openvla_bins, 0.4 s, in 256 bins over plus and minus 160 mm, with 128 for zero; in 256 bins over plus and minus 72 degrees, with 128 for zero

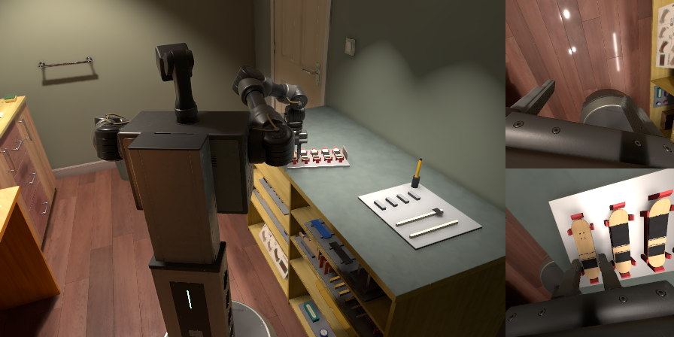R 188 -57 1586, 4 86 51, 100 -4 0, 30. L -426 56 1742, 4 86 51, 99 2 -11, 110. Camera 1650, -4 -86 -51

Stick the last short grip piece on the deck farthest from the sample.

128 124 125 128 128 128 71 128 128 128 128 128 128 255
